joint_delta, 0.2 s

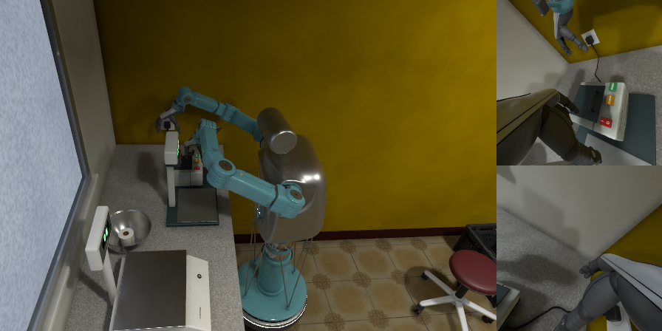R joints 92 57 -53 84 -113 92 -145, 583 -396 1109, -7 11 -99, 97 -24 -10, 96, tips 15 -12 123, 21 106 124, 4 106 125. L joints 119 -7 -86 77 88 -78 51, 449 -152 1109, -13 9 -99, -80 58 16, 53, tips 15 -1 124, 15 -94 126, 6 -44 74. Torso joints 277. Camera 459 1283 2178, -15 -78 -61, -99 12 9

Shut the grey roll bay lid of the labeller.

R499500500499500499500500 L545559501624477530583502t501502500i500499500m500500500
